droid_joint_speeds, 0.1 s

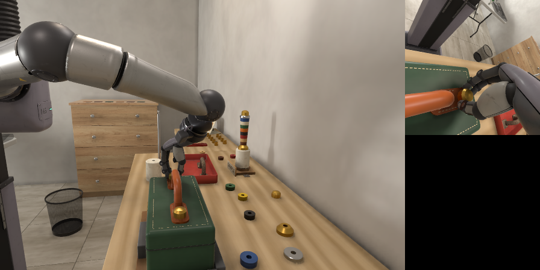R joints 105 44 54 72 144 85 62, 481 -199 940, 1 0 -100, -67 75 -1, 16, tips 12 24 104, 20 53 106, 5 53 105, -8 35 48. Torso joints 794. Base. Camera 451 -782 1168, 17 96 -21, 99 -17 2

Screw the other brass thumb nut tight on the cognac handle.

[0.49, 0.67, -0.38, 0.95, -0.18, -1.44, 1.78, 0.99, 0.000, 0.000, 0.000, 0.000, 0.000, 0.000, 0.000, 0.000, 0.000, 0.000, 0.000, 0.000, 0.000, 0.000, 0.000, 0.00]
